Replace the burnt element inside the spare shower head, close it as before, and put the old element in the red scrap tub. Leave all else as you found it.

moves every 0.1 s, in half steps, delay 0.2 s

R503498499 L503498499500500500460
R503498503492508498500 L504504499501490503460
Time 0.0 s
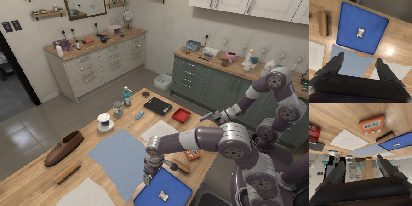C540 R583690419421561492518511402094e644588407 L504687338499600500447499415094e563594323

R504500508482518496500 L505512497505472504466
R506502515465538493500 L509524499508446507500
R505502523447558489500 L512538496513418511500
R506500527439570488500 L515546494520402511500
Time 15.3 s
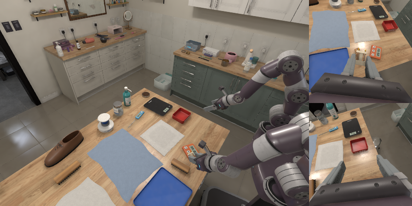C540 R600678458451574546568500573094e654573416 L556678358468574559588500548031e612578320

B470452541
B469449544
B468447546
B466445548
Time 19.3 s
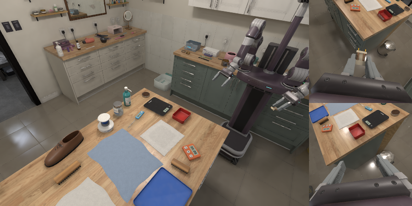C540 R636678531441574468453500588094e693573570 L717678457434574488483500598031e771578499

hold
hold
hold
hold
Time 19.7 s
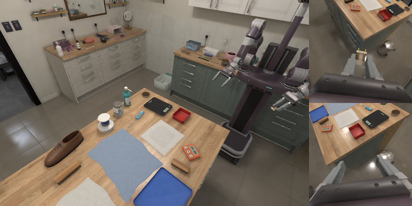C540 R637678530441574468453500588094e693573570 L717678457434574488483500598031e771578500

B500498500
B500494500
B499489501
B499485501
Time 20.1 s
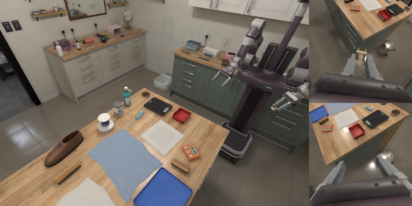C540 R636678530441574468453500588094e693573570 L717678457434574488483500598031e771578500

B499481501
B498477501
B498473501
B498469502
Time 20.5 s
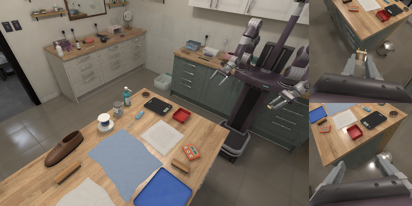C540 R632678535441574468453500588094e688573574 L712678462434574488482500598031e767578504

B498465502
B497461502
B497458502
B497455503
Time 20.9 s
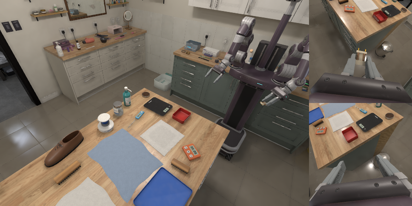C540 R622678544441574468452500588094e679573583 L703678471434574488482500598031e758578514

B497451503
B496448503
B496445503
B496442503
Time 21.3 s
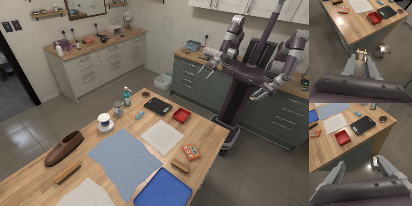C540 R608678558441574467452500588094e666573596 L690678485434574487481500598031e745578528

B496439503
B496436503
B496435503
B496433503
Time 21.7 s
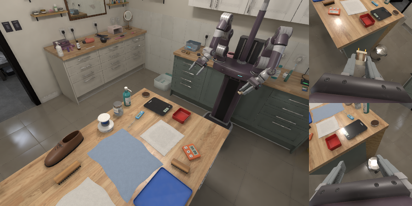C540 R591678575442574467451500587094e648573613 L673678503434574487480500598031e728578545

B495431504
B495429504
B495428504
B495427504
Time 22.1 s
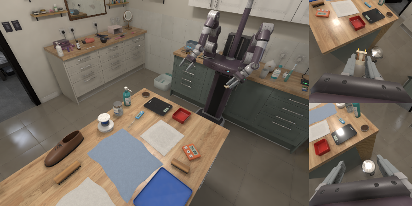C540 R570678594442574466450500587094e627573633 L653678523434574486479500598031e708578566

B495426504
B495425504
B495424504
B495424504
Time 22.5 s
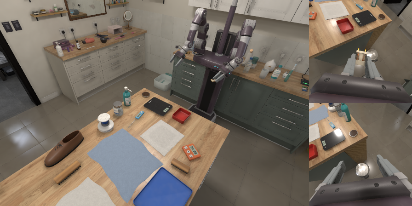C540 R547678615442574466449500586094e604573654 L631678545434574485478500598031e686578588

B495423504
B495424504
B495424504
B495424504
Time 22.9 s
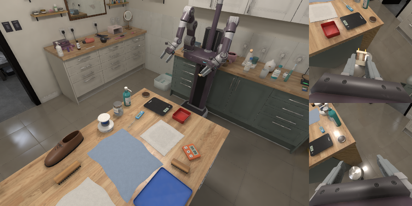C540 R523678636443574465448500585094e580573676 L608678567435574484477500597031e663578611

B496426504
B496427504
B495428504
B495429504
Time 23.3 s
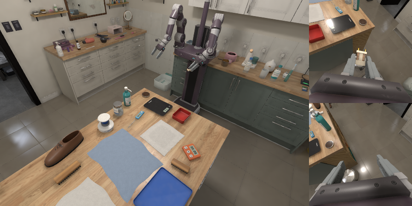C540 R500678657443574464447500585094e556573697 L585678589435574483476500597031e639578633

B495431503
B496434503
B496435504
B496438504
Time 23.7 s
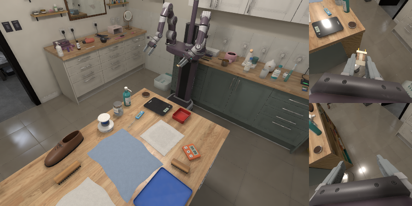C540 R478678675444574464446500584094e533573717 L563678609435574483475500597031e617578654

B496441503
B496443503
B496446503
B497449503
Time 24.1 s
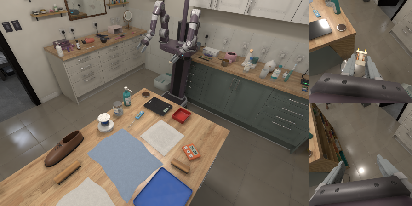C540 R458678691444574463445500584094e513573734 L545678626435574482474500596031e597578671

B497452502
B497455502
B497459502
B497463502
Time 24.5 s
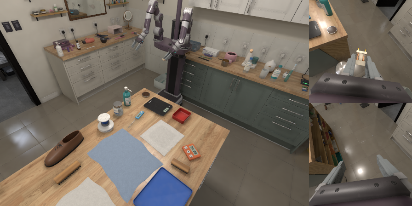C540 R442678705444574462444500583094e496573748 L529678639435574481473500596031e581578686

B498467502
B498471502
B498475501
B498478501
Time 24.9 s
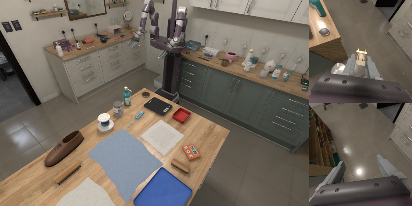C540 R430678714445574462444500583094e483573758 L518678649435574481472500596031e569578697

B499482501
B499487501
B500491500
hold
